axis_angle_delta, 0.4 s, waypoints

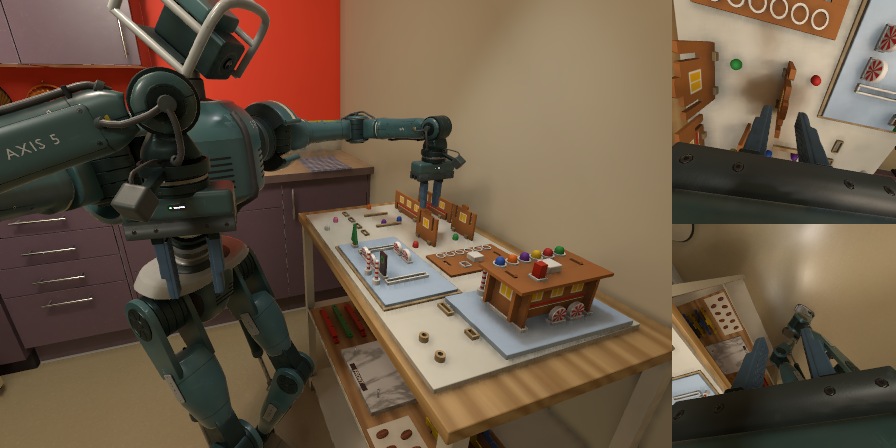R 310 -300 223, 0 0 -100, -76 -65 0, 40. L 450 401 131, 1 0 -100, -71 -71 -1, 28. Base. Camera 620 -542 446, -41 83 -38, 90 44 0

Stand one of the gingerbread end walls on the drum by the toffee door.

left position: 0.0 0.0 -4.2
base: 0.0 0.0 0.0
